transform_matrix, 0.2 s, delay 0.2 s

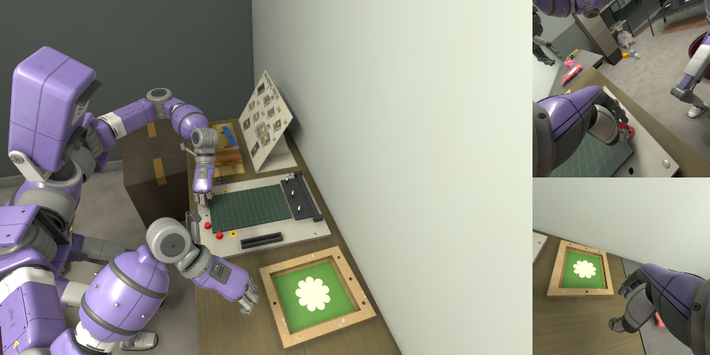R 553 -322 190, 0 0 -100, 91 -41 0, 47, tips 15 16 124, 21 78 125, 4 78 126, -12 79 122. L 447 88 50, 0 0 -100, 14 99 0, 11, tips 16 -35 125, 24 -60 125, 6 -61 125, -11 -43 56. Base. Camera 595 -591 822, 8 70 -71, 99 -11 0
right matrix: 0.406 0.914 0.001 0.553 0.914 -0.406 -0.003 -0.322 -0.003 0.003 -1.000 0.190; gripper: 0.047; thumb: 0.015 0.016 0.124; index: 0.021 0.078 0.125; middle: 0.004 0.078 0.126; ring: -0.012 0.079 0.122
left matrix: -0.990 0.139 0.001 0.447 0.139 0.990 0.000 0.088 -0.001 0.000 -1.000 0.050; gripper: 0.011; thumb: 0.016 -0.035 0.125; index: 0.024 -0.060 0.125; middle: 0.006 -0.061 0.125; ring: -0.011 -0.043 0.056
base: 0.000 0.000 0.000

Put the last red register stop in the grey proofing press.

right thumb: 0.015 0.015 0.124; ring: -0.012 0.078 0.122
left matrix: -0.990 0.139 0.001 0.448 0.139 0.990 0.000 0.090 -0.001 0.000 -1.000 0.043; gripper: 0.000; thumb: 0.017 -0.049 0.120; index: 0.022 -0.053 0.122; middle: 0.006 -0.054 0.123
